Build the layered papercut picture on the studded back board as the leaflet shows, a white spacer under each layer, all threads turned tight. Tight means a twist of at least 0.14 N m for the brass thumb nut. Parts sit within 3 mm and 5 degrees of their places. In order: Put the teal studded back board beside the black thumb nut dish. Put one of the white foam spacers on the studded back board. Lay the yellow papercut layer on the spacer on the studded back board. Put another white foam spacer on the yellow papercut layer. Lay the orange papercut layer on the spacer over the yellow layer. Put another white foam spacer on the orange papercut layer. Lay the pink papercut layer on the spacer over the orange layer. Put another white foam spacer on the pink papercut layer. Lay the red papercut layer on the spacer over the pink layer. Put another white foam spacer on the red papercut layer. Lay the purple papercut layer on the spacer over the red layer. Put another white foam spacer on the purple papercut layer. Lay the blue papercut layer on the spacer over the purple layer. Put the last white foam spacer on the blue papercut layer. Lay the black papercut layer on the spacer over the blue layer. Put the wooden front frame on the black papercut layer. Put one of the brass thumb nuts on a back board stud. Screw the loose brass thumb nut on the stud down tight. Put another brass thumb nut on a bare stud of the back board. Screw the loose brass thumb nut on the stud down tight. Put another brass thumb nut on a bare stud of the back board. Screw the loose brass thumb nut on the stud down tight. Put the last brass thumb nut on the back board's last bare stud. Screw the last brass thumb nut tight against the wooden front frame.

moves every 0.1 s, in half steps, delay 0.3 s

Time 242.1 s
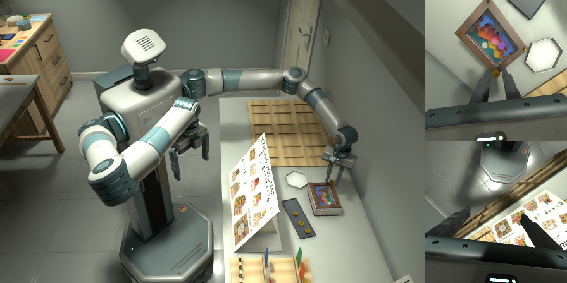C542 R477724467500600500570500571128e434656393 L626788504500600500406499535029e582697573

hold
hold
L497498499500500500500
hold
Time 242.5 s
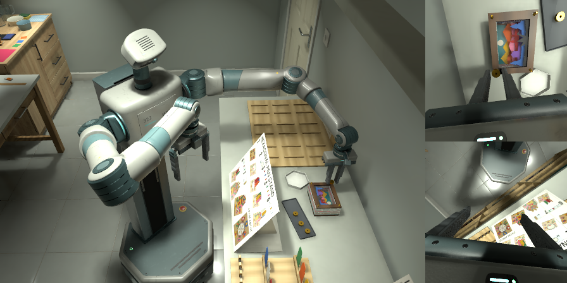C542 R477724466500600500570500571128e434656393 L626788504500600500401500489029e582696573

hold
hold
L496496501500546500484
L496498501500592500500e500502493
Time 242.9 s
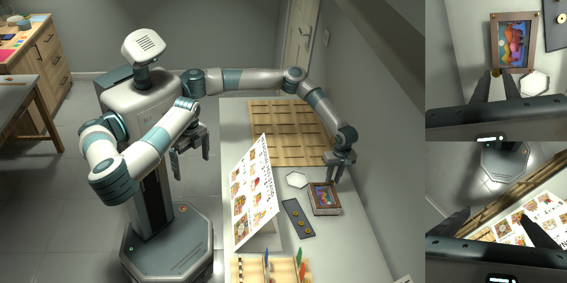C542 R477724467500600500570500571128e434656393 L626788504500600500401500488029e582697573

L497498502500630500500
L497498499500640500500
L497498499500644500500e500508493
L497498499500644500490
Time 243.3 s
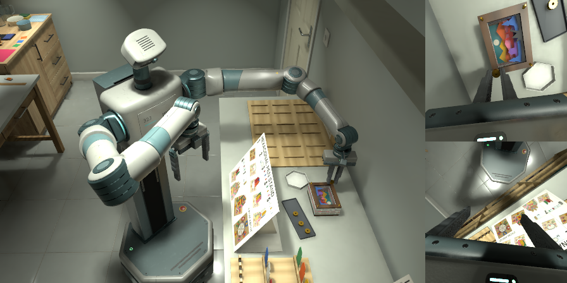C542 R477724467500600500570500571128e434656393 L626788504500600500404500528019e582697573

L497498499500644500500
L497498499500644500500e500508493
L497498499500644500500
L497498502500644500500e499502496
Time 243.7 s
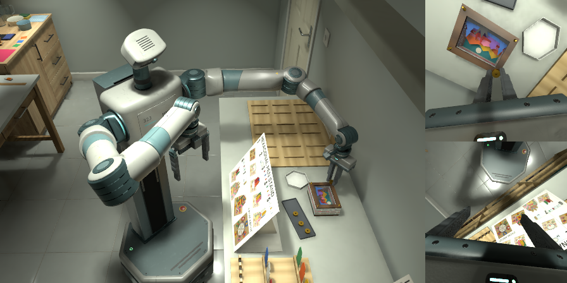C542 R477724467500600500570500571128e434656393 L626788504500600500455500589019e582698573

L496498501500644500500
L497498502500644500500
L497498499500644500500e500508493
L497500499500644500500
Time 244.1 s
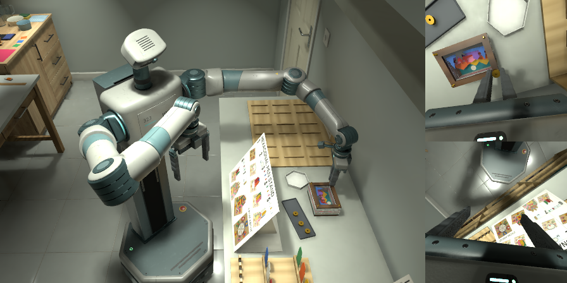C542 R477724467500600500570500571128e434656393 L626788504500600500526500597019e582698573

L497500499500644500500e501502490
L497500499500644500500
L497500499500644500500
L497500499500644500500e500508493
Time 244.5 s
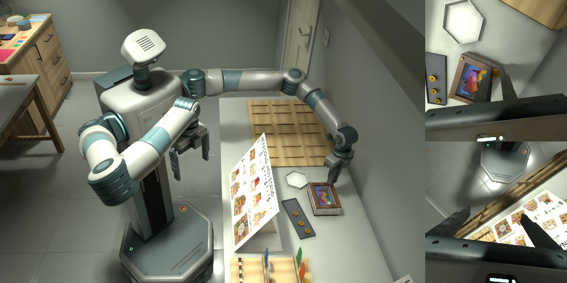C542 R476724467500600500570500571128e434656393 L626788504500600500593500537019e582699574

L496500501500644500500
L496500501500644500500
L496500501500644500500e499504496
L496500501500644500500
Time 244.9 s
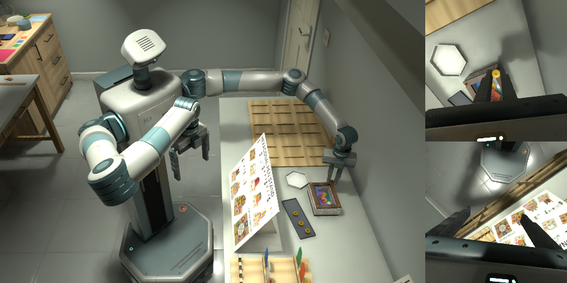C542 R477724467500600500570500571128e434656393 L626788504500600500590500456019e582700574

L496500501500644500500
L496500501500644500500e499504496
L496500501500644500500
L496500501500644500500
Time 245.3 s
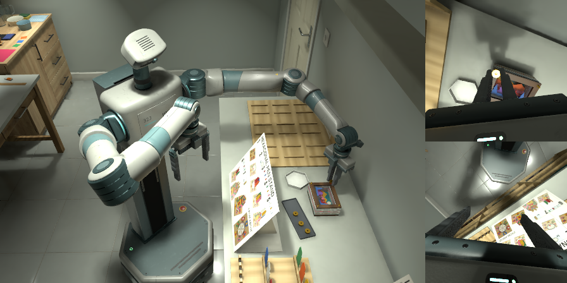C542 R477724467500600500570500571128e434656393 L626788504500600500529500404019e582700574

L496500501500644500500e500504493
L496500501500636500500
L496500501500598500500
L496500501500554500500
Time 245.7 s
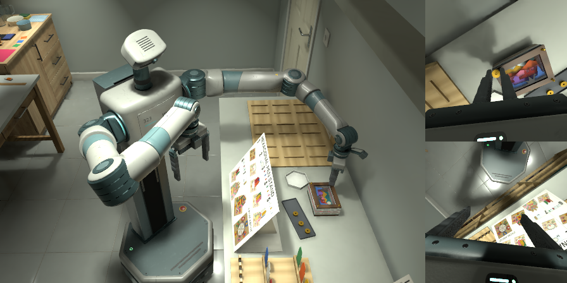C542 R477724467500600500570500571128e434656393 L626788504500600500449500414019e582701574

hold
hold
hold
hold
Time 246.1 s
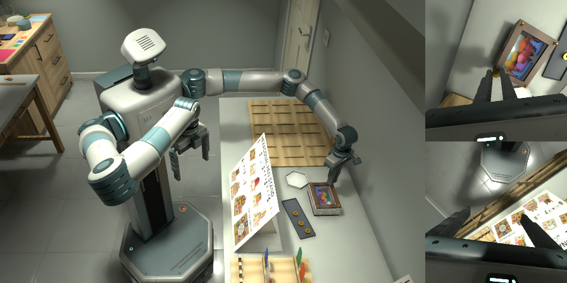C542 R477724467500600500570500571128e434656393 L626788504500600500417500444019e582701574

L497498499500500500500
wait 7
L497498499500456500510
L497498502500412500500
L497496502500374500500e502502492
L497496502500360500500
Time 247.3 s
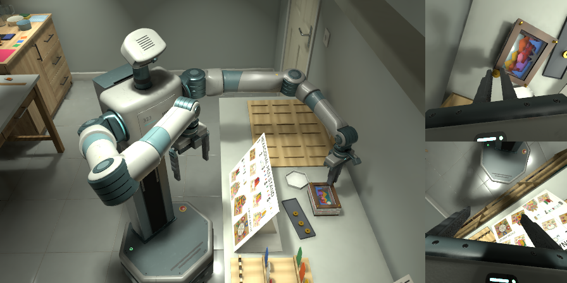C542 R477724467500600500570500571128e434656393 L626788504500600500417500444020e582701574

L497494499500354500500e501498490
L497496499500352500500
L497496499500352500500e501498490
L497498499500352500500
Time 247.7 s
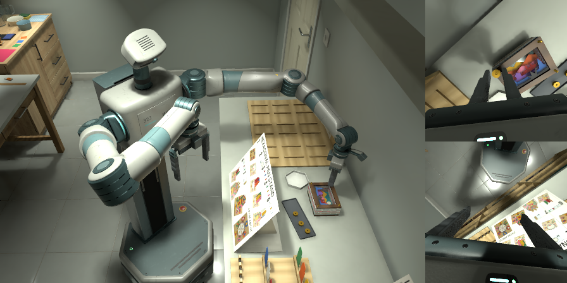C542 R477724467500600500570500571128e434656393 L626788504500600500462500408029e582701574

L497496499500352500500e500496493
L497496499500352500500
L496496501500352500500
L497496502500352500500e502500489
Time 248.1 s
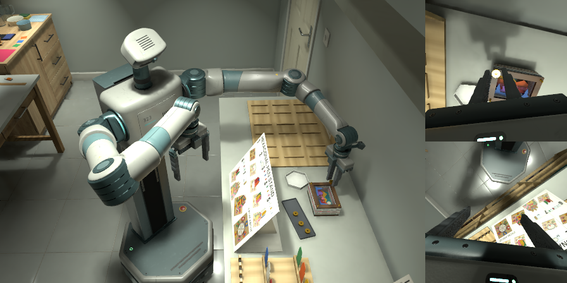C542 R477724467500600500570500571128e434656393 L626788504500600500544500410029e582700574

L497498502500352500500
L498498501500352500500e501494490
L497498499500352500500
L497498499500352500500
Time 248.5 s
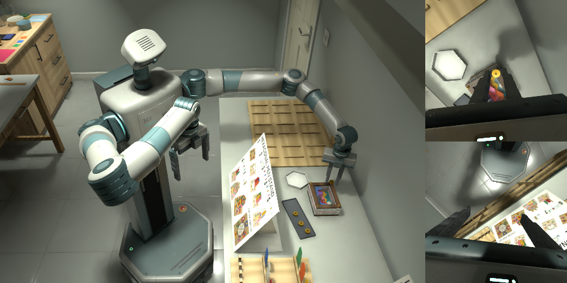C542 R477724467500600500570500571128e434656393 L626788504500600500597500475029e582700574

L497496499500352500500e501496487
L496496501500352500500
L497496499500352500500
L496496501500352500500
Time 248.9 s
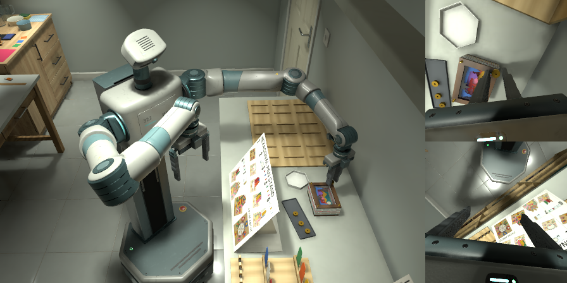C542 R477724467500600500570500571128e434656393 L626788504500600500583500556029e582699574

L497498499500352500500e501500487
L497498499500352500500
L497496499500352500500
L498496501500350500500e501496490
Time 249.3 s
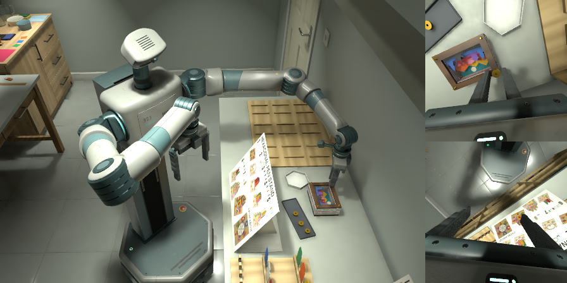C542 R477724467500600500570500571128e434656393 L626788504500600500502500600029e582699574

L497496502499350498500
L498496501499352498500
L496498501500352500500e500496493
L496498501500356500500
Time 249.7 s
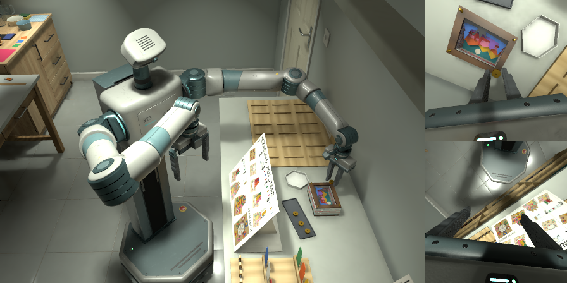C542 R477724467500600500570500571128e434656393 L626788503499600501433499574029e582698573

L497498499500390500500
L497496499499436498500
hold
hold
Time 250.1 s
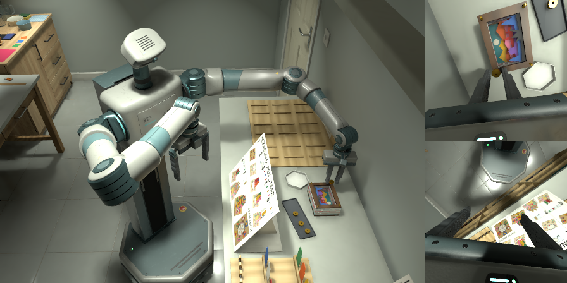C542 R477724467500600500570500571128e434656393 L626788504499600500400499499029e582697573

hold
hold
L497496499500500500484
hold
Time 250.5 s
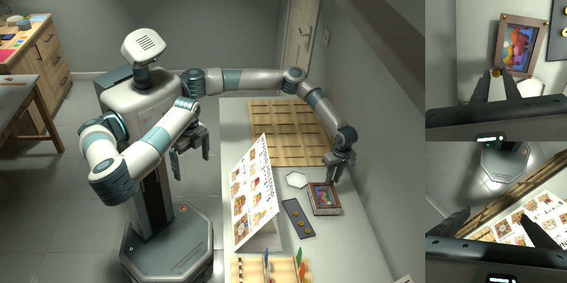C542 R477724467500600500570500571128e434656393 L626788504500600500404500471029e582697574

hold
hold
L497498499500518500500
L497498499500562500490
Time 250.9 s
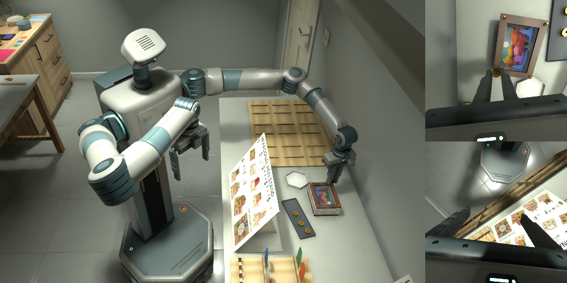C542 R477724467500600500570500571128e434656393 L626788504500600500404500471021e582697574

L496498501500606500500e502508489
L496500501500636500500
L496500501500644500500e500504493
L496500501500648500500
L496500501500648500500
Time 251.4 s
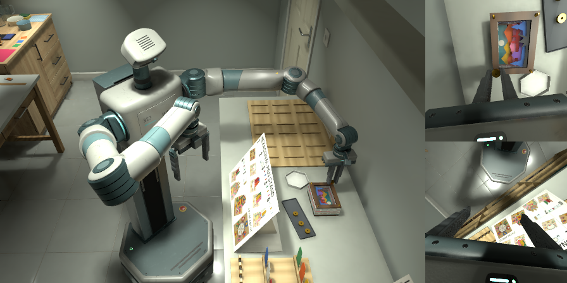C542 R477724467500600500570500571128e434656393 L626788504500600500400500508021e582698574

L496500501500648500500e500504493
L496500501500648500500
L497500499500648500500
L497500499500648500500
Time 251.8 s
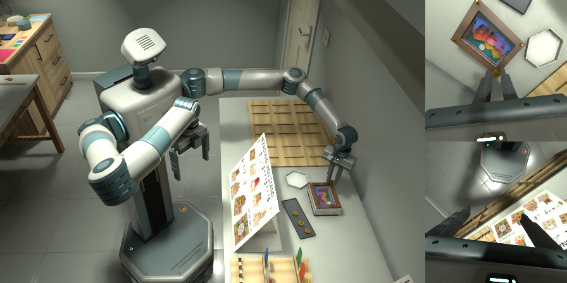C542 R477724467500600500570500571128e434656393 L626788504500600500440500580021e582698574

L498500501500648500500e501506490
L497500502500648500500
L497500502500650500500
L497500502500650500500
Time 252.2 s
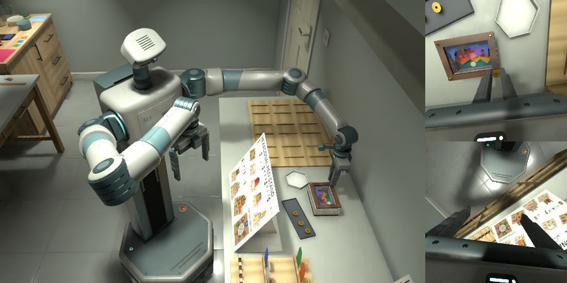C542 R477724467500600500570500571128e434656393 L626788503499600500520500598021e582699574

L497500502500648500500e499506496
L496500501500648500500
L497500499500648500500
L497500499500648500500e501504490
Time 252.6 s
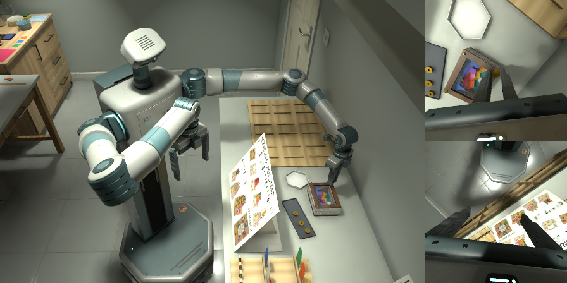C542 R477724466500600500570500571128e434656393 L626788503499600500582500558021e582700574

L498500501500648500500
L498500501500648500500
L498500501500648500500e500504493
L497500502500648500500
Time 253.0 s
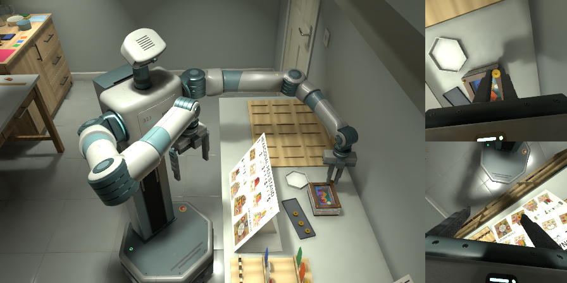C542 R477724467500600500570500571128e434656393 L626788503500600500594500466021e582700574

L498500501500648500500
L498500501500650500500e500502493
L498500501500650500500
L498500501500648500500
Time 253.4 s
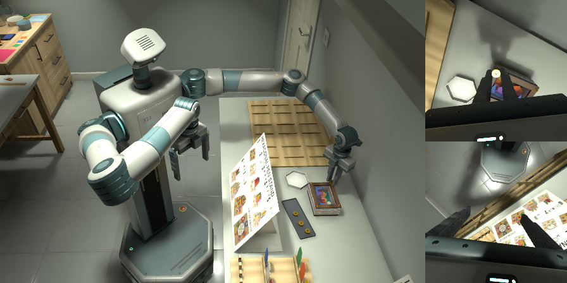C542 R477723467500600500570500571128e434655393 L626788503500600500546500411021e582700574

L498500501500648500500
L498500501500630500500e499508496
L497500499500588500500
hold
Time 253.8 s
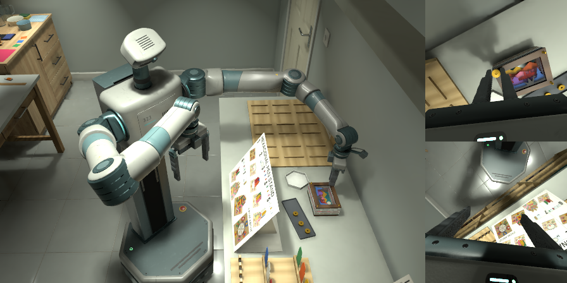C542 R476724467500600500570500571128e434656393 L626788504500600500463500407021e582701574

hold
hold
hold
L496500501500454500510
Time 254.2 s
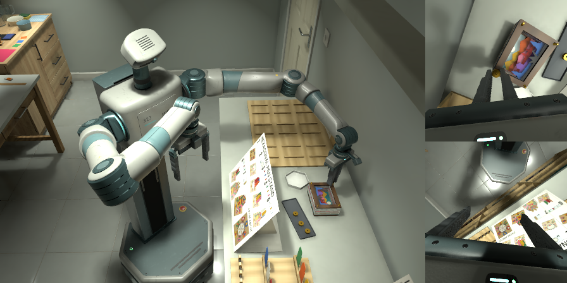C542 R476724467500600500570500571128e434656393 L626788504500600500418500443021e582701574

L496498501500408500508e500496493
L498498501500370500500
L498494501500358500500
L498496501500356500500e500500493
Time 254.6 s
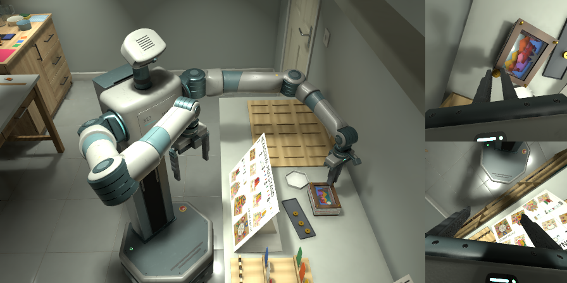C542 R477724467500600500570500571128e434656393 L626788504500600500424500435030e582701574

L496496501500356500500
L497496499500356500500
L497496499502356499500e498496494
L497496499502356499500
